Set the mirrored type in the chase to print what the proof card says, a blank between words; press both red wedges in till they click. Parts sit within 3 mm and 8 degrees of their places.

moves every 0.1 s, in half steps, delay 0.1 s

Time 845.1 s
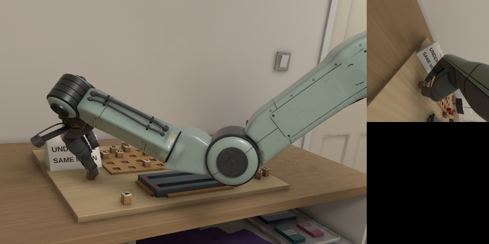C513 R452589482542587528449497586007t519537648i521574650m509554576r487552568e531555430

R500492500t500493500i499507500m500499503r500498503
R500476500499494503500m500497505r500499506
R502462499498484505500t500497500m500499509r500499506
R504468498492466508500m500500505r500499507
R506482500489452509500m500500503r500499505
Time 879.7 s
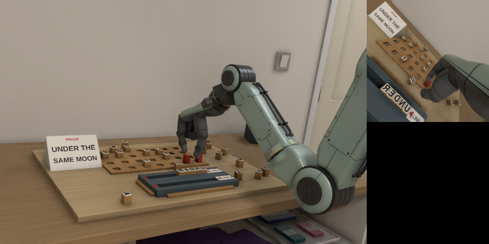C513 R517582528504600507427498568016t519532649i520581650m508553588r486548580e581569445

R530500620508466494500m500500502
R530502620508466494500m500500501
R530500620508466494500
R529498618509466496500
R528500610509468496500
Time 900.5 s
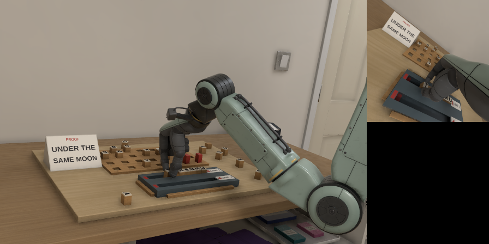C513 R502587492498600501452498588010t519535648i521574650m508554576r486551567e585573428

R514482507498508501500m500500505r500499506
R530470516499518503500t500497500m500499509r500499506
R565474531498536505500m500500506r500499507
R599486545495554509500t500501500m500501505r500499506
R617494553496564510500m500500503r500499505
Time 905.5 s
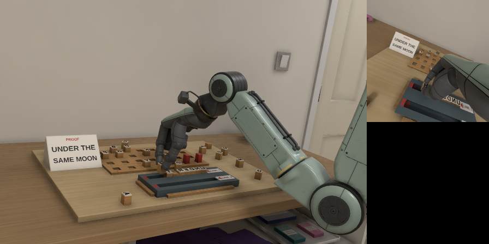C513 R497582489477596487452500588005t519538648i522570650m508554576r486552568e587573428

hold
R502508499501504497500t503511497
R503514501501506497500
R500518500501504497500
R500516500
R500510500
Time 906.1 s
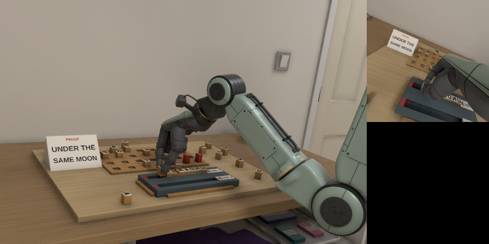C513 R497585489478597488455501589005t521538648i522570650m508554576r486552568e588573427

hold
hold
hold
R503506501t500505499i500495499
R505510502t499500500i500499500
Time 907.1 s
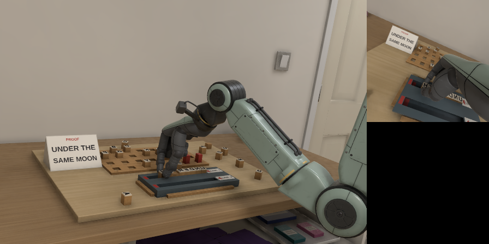C513 R498587490478597488455501589008t521536649i522572651m508554576r486552568e589573426

R501492502t499493500i498509499m500501504r500498505
R502478504500498500500m500498508r500499506
R505466511500494500500t499498500i499504500m500496507r500499506
R514476540501476497500t500501500m500499507r500499506
R523490566504458494500m500500506r500498505
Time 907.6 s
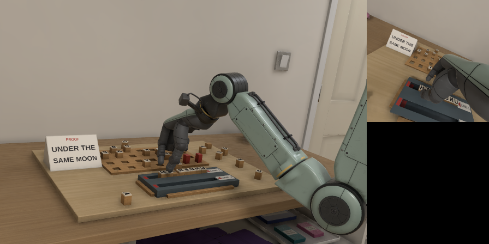C513 R501582495481597487444500583017t520531649i520581650m508552586r486550576e586573430

R530496583504452494500m500502504r500498504
R531498589504448494500m500500503
R533500590507446495500
R534500592509444496500
R535498596509440496500
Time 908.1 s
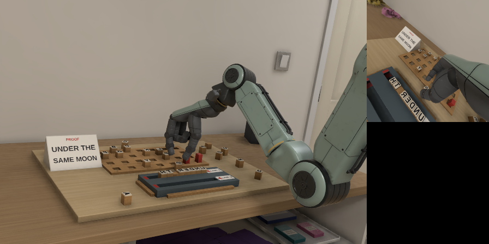C513 R509582517492599486413500549016t520531649i520581650m508552590r486548579e580568450

R538498597509440496500
R537500593510442498500
R534500588510446498500
R531498580510450498500
R530498576509452501500
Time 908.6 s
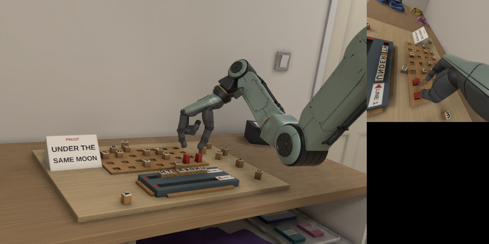C513 R519582542500600492400500497016t520531649i520581650m508552590r486548579e577553477

R527500571507456501500
R525502561507462501500
R522502554507466501500
R521502550507468501500
R520506548506470500500
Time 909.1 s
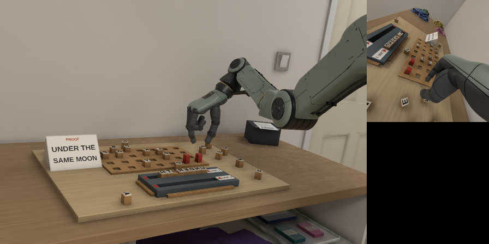C513 R525582560500600498408499461016t520531649i520581650m508552590r486548579e576536496

R517514541504474500500
R509512527503484501500
hold
hold
hold
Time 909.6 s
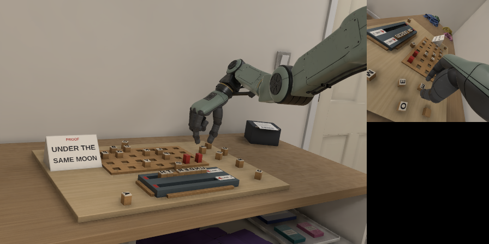C513 R528584566500600500413500450016t520531649i520581650m508552590r486548579e575525503

hold
R500516500t499502500i500496500
R500528500501502502500t500505500i501494500
R499524498t500505500i501493500
R499514498502500499500t500505500i501493500
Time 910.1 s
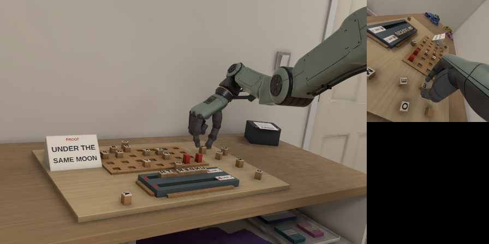C513 R528589565499600500413500451008t520536649i521574651m508552590r486548579e575526502

R500508500t500504500i501494500
Rt500504500i501494500
Rt500501499i500497499
Rt500505498i500494498m500500498r500500498
R501498497t501507498i501493497m500499496r500500496
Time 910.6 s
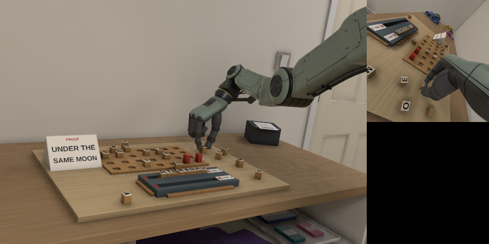C513 R528589566500600501413500451005t520537649i521571650m508552589r486548579e575527502

R498478494500502500500t501511497i502491497
R496460491500506500500i502491497m500500496r500500496
R490460480500512500500m500500496r500500497
R484472468500518500500i501490497m500500496r500500497
R481478460498522501500m500500496r500501497
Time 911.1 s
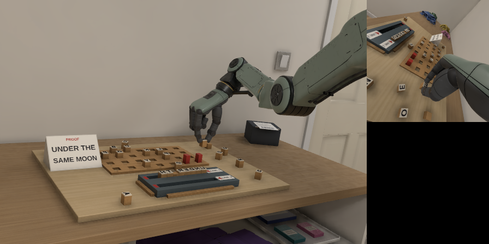C513 R526582561500600501409501458004t520538648i522570650m508552583r486548573e576535496

R483478459498522501500
R482482456501524502500m500500496r500501497
R476488447501530502500
R472494438498534501500m500501497r500501497
R471494434498536501500
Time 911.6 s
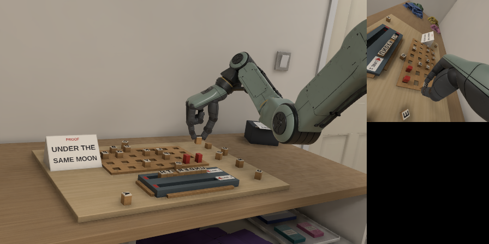C513 R520577548499600501401500484004t520538648i522570650m508552578r486550569e576550481

R468494429501540502500
R466494423501544502500m500501499r500502499
R463494416501548502500
R458494405500552500500
R456494399500556500500
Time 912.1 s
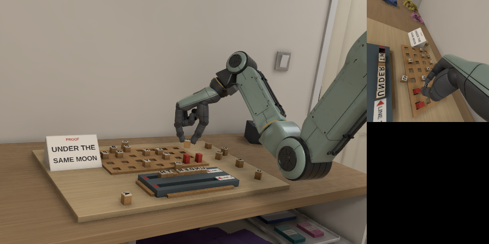C513 R510575525499600502404499527005t520538648i522570650m508554576r486552567e577564457

R457494403501554502500
R460492408501550502500
R462494414500548500500
R463494420500546500500
R463496422500546500500
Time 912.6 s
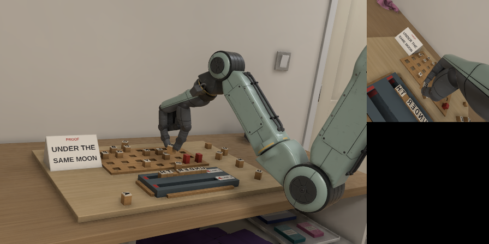C513 R499573501500600504428497569005t520538648i522570650m508554576r486552567e576570438

R467508425502544499500
R469522431502540499500
R479536455500526500500
R491544484
R500534500
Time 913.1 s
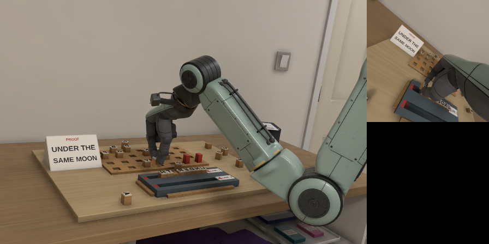C513 R493580486501600505451496587005t520538648i522570650m508554576r486552567e576571429

hold
R500500500
hold
hold
hold
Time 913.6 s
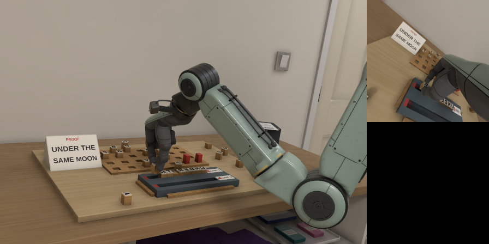C513 R493582486501600505450497587005t520538648i522570650m508554576r486552567e577571429

R503508503496504502500
R504516505493506503500
R502520504494504502500
R500516500
R502510499
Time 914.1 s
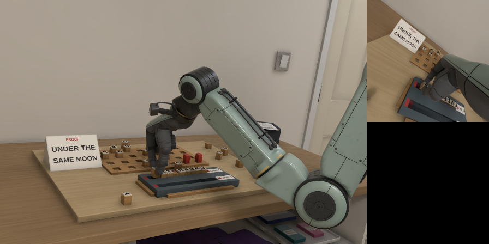C513 R493585487500600501453499588005t519538648i522570650m508554576r486552567e578572429

hold
hold
hold
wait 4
Rt502510498
hold
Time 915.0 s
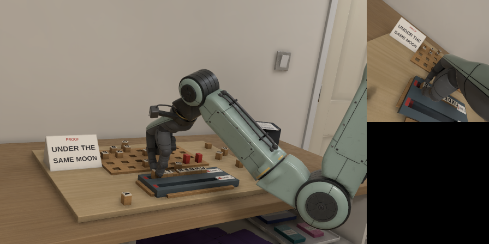C513 R493586487500600501453499588005t520538648i522570650m508554576r486552567e579572429

hold
R503504501t501505499i501495499
R505508502t499500500i500499500
R505508502t500499500i500501500
hold
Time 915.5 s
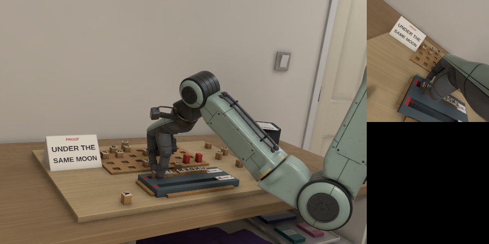C513 R494587487500600501453499588007t520537649i522571651m508554576r486552567e580572428

Rt500499499i500501499
R500498500
R500496500t500495500i499505500m500500501r500500501
R501492502t500493500i499509500m500500502r500498505
R502478506500494500500t500495500i499508500m500499508r500496508
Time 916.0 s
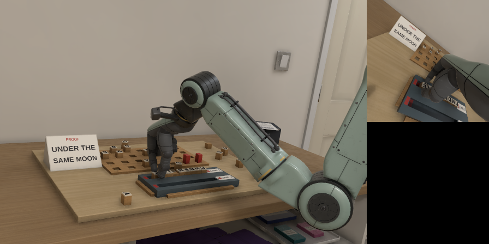C513 R494586487500600501453499588014t520532648i521576650m509554577r486552568e579572429

R505466511500484500500t500498500m500499506r500497508
R513474527500464500500t500501500m500497506r500499507
R522490543500446500500m500498505r500500505
R525498550498438501500
R524500553498436501500
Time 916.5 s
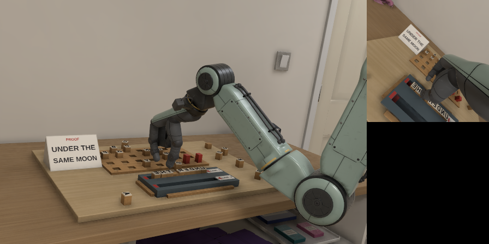C513 R498581495500600501424499564016t520531648i520581650m509550587r486549579e580571434

R523500551500434500500m499501502
R523500551500434500500
R526500552500432500500
R527502554500430500500m500501501
R523506549500436500500m500501501
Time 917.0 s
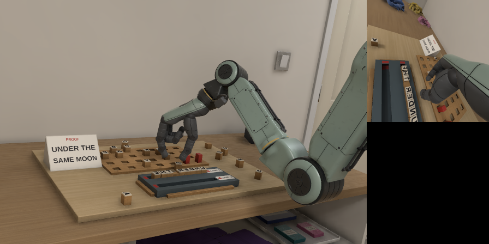C513 R505582510499600500400499505016t520531648i521581650m508551588r486549579e577567451

R518514538499452498500m500501501
R511514521499470498500
R503506507
R501500502500498500500
hold
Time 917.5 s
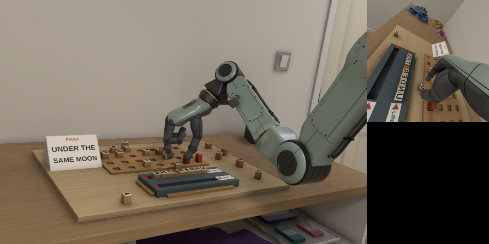C513 R508584515500600500402500480017t520531648i521581650m508552589r486549579e575563459

hold
hold
hold
R497502499
hold
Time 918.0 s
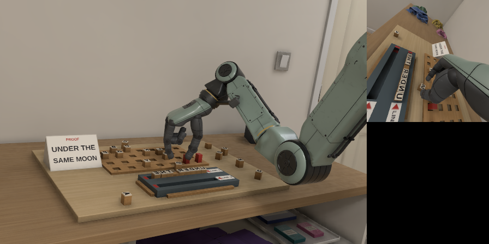C513 R507584515500600500402500480017t520531648i521581650m508552589r486549579e575563459

hold
hold
R502512499t500502500i500497500
R502524499t500504500i500496500
R501524502i500495500
R501516502503500501500t500503500i500495500
